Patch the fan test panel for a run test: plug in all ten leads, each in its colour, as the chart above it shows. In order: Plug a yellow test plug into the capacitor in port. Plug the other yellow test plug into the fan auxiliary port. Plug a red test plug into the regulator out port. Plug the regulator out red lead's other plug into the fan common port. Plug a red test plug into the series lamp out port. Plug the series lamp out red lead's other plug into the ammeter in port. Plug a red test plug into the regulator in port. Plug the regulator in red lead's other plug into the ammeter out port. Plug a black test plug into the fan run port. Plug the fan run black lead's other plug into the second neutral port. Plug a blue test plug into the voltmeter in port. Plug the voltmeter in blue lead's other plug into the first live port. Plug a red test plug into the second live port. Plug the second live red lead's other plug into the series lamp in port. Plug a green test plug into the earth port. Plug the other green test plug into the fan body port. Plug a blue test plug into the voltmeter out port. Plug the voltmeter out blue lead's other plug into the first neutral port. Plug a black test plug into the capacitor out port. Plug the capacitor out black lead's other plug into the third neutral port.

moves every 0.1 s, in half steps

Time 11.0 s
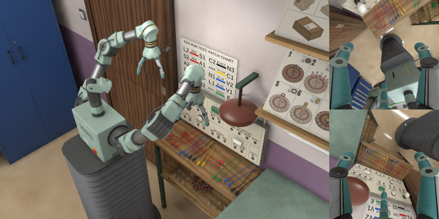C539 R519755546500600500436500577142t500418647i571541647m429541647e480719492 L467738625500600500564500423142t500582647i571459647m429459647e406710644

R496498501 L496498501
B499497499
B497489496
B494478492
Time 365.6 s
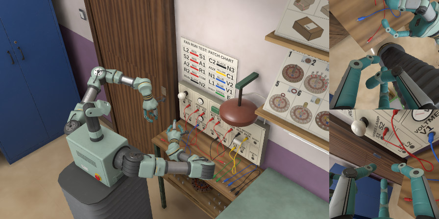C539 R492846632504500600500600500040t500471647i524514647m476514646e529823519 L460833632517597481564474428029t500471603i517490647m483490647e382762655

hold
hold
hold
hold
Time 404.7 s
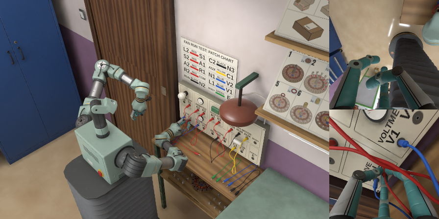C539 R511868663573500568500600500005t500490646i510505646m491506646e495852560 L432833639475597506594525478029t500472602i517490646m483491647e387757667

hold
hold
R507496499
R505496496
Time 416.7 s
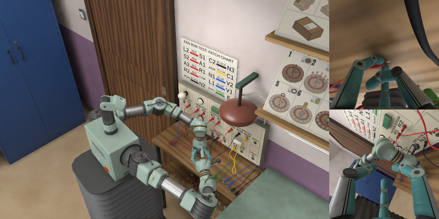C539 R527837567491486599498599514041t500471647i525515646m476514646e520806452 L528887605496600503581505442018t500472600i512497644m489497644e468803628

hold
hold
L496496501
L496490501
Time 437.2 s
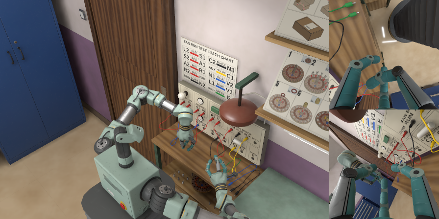C539 R548836543492480598498598520039t500472646i524514646m476514646e562816426 L508845575495599491447490416028t500472602i517491647m483490647e446771613

R624504377490496500500 L652574420512518490500
R611502387492496499500 L651574422512520490500
R585502411492498499500 L646578426512520490500
R560500437492498499500 L637584433512520490500
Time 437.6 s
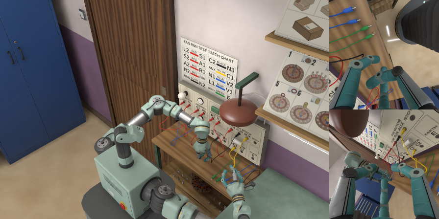C539 R565836527491484598499599516039t500472646i524514646m476514646e556808412 L531856563498600497438496421028t500472602i517491647m483490647e468778599

R533500465 L615598451512518490500
R514498483 L591608472512516490500
L560602491509514492500
L535584505508512494500
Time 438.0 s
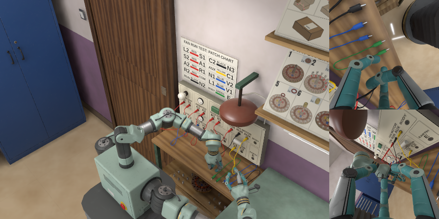C539 R568837523490486599499599514039t500472646i524514646m476514646e555806409 L545872559502600502432503427028t500472602i517491647m483490647e481790585

L516554507
hold
L500510503
hold
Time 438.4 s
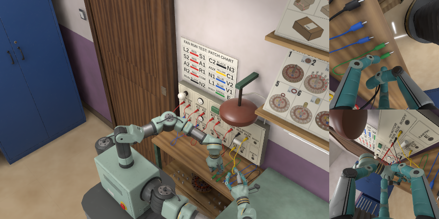C539 R568837523490486599499599514039t500472646i524514646m476514646e555806409 L547877559503600504430505429028t500472602i517491647m483490647e483795583

hold
hold
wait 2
R494496502 L494498502
R493496504 L493498504
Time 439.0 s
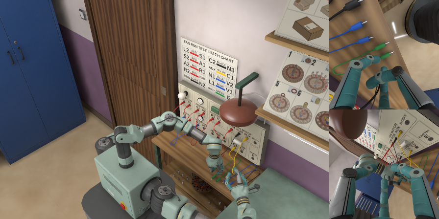C539 R568837523490486599499599514039t500472646i524514646m476514646e555806409 L547878560503600504430505429028t500472602i517491647m483490647e483795583

hold
hold
L497496503
hold
hold
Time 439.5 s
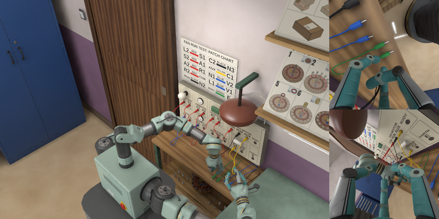C539 R568837524490486599499599514039t500472646i524514646m476514646e555806409 L546878560503600504430505429028t500472602i517491647m483490647e482795584

L493504495
L490512491502498499500
L483526486
L479538481502496499500
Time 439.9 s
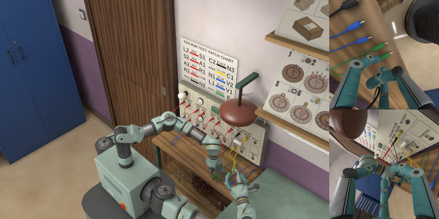C539 R568837524490486599499599514039t500472646i524514646m476514646e555806409 L546879559504600504431505428028t500472602i517491647m483490647e482796584

L480544483
L482542484
L487532490499498498500
L491522495
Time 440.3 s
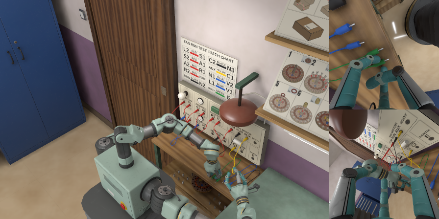C539 R568837524490486599499599514039t500472646i524514646m476514646e555806409 L543886557504600504432506427028t500472602i517491647m483490647e482799583

hold
hold
Li500499500
R498498501
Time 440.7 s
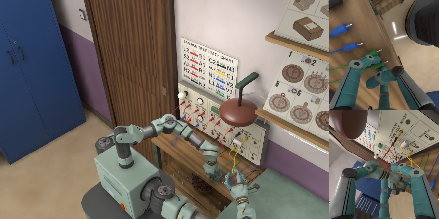C539 R568837524490486599499599514039t500472646i524514646m476514646e555806409 L543887557504600504432506427028t500472602i517491647m484490647e482800584

Li499498500m500501500
L496502498
hold
hold
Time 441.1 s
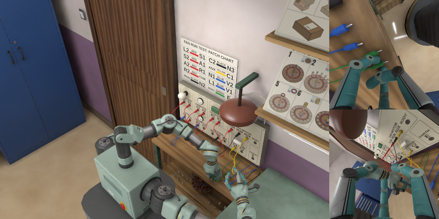C539 R568837524490486599499599514039t500472646i524514646m476514646e555806409 L543887557504600504432506427028t500472602i516490646m484490646e482800584

Li494504500m506504500
Li486509493m515509493
Lm514508493
Li492504496m508503496
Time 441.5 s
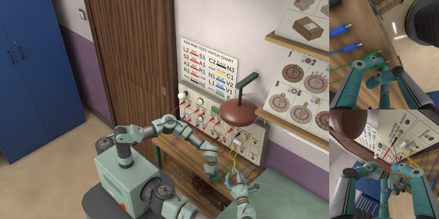C539 R568837524490486599499599514039t500472646i524514646m476514646e555806409 L543887556504600504432506427019t500472602i512496644m489497644e482801584

Li492499497m506499498
hold
Lt500500499
Lt500500498i493500497m506500498
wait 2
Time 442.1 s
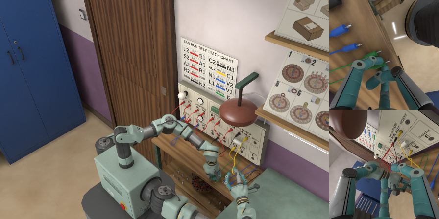C539 R568837524490486599499599514039t500472646i524514646m476514646e555806409 L543887556504600504432506427019t500472600i511495645m488496645e482801584

hold
L496492501
L496480501
L494462505500492500500
L491444510498482501500t500500502m507501497
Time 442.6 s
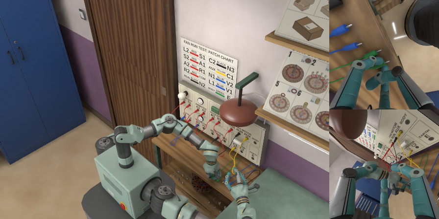C539 R568837524490486599499599514039t500472646i524514646m476514646e555806409 L543886556504600504432506427019t500472600i511495644m488495645e482799584

L484440521498460504500m509503496
L476442530498442507500t500500499m510504495
L469452541496422508500m511505495
L464460548495410509500m510503496
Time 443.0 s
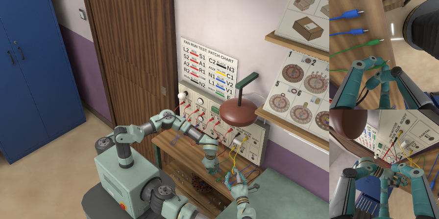C539 R568837524490486599499599514039t500472646i524514646m476514646e555806409 L540878560500600504452503413019t500472600i511495645m489498645e480794587

L462466552495404509500
L461470553495402509500
L461472553496400511500
L459472554496400511500
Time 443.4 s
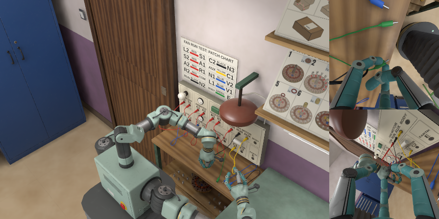C539 R568837524490486599499599514039t500472646i524514646m476514646e555806409 L535873568495600500499499400019t500472600i512495645m489498645e476792593

R493496504500502500500 L459470554496400511500
R488496510503504500500 L461470553495400509500
R473496527504506502500 L462468552494400508500e456502547
R459496544504508502500 L464468551494400505500e453508550
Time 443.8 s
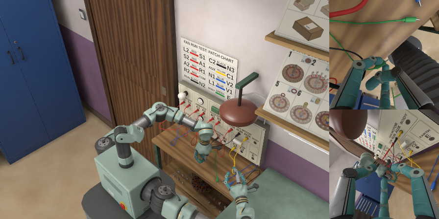C539 R567837525492485599499599515039t500472646i524514646m476514646e555807410 L529869575491599493549498413018t500472600i512495645m489498645e470791600

R445496562504510502500 L466466549491400502500
R433496576506510501500e526532556 L469462547490400498500
R426496583507510502500e529536567 L472460544489400493500
R424498587507510502500 L474458540491400492500
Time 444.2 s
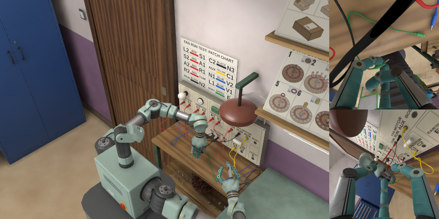C539 R559836535497482598498598518039t500472646i524514646m476514646e558811416 L525864582497599485585495448019t500472600i512495645m489498645e460792609

R422498588504510502500 L474458540490400491500
R422498588504510502500 L474456537490400491500
R422496588 L475456539490400491500
R422496588 L474456537490400491500
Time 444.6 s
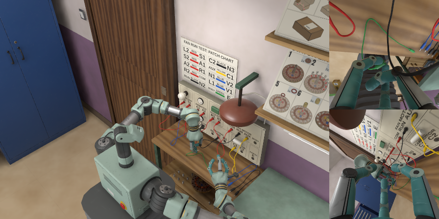C539 R548836548502480598498598521039t500472646i524514646m476514646e562818428 L522858588510598482599489497018t500472600i512495645m489498645e448792617

R424496587e516544604 L474456537490400491500
R424494587499500498500e514536608 L474456537488400489500
R424496587499496498500e511530610 L475456536488400489500
R425496588496494498500e508522613 L475456536488400489500
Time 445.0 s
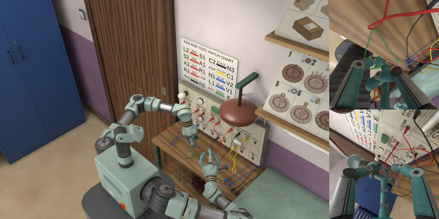C539 R537836561502480598498598520039t500472646i524514646m476514646e564824443 L519852594523596486587486547019t500472600i512495645m489498645e437792622

R425494588496492498500 L475458536490400491500
R425494588493490498500 L477456535490400491500
R427494587493490498500 L477458535490400491500
R428496586493488498500 L477456535490400491500
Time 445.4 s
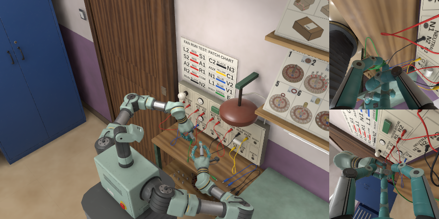C539 R526836574498482598498598518039t500472646i524514646m476514646e564827460 L516846600533594495552486584019t500472600i512495645m489498645e430791624

R434500586495488497500e490500607 L478458533490402491500
R442508584495490497500 L480460532490408491500
R457518583496492498500 L485468526491426492500
R470526577 L487476519495444494500
